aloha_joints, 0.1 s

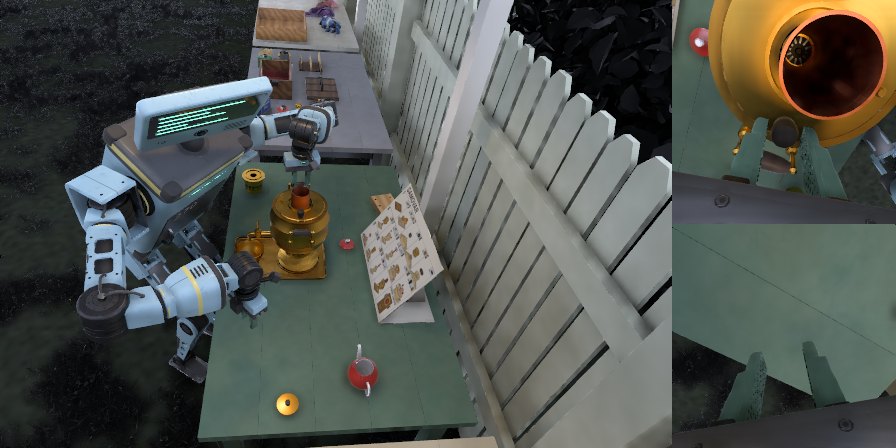R joints 122 46 -95 114 -92 86 -10, 470 -202 152, 0 0 -100, 97 -22 0, 34. L joints 125 60 -68 136 110 -106 -147, 346 244 294, 0 0 -100, -72 -70 0, 30. Torso joints 353. Base. Camera 942 -732 1155, -31 68 -67, 87 49 9
[2.181, 1.044, -1.192, 2.368, 1.924, -1.847, -2.558, 0.27, 2.122, 0.811, -1.659, 1.988, -1.597, 1.498, -0.167, 0.31, 0.353, 0.000, 0.000, 0.000]

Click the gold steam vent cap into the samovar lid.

[2.221, 1.061, -1.168, 2.294, 1.973, -1.909, -2.505, 0.27, 2.122, 0.810, -1.659, 1.987, -1.597, 1.498, -0.167, 0.31, 0.353, 0.000, 0.000, 0.000]
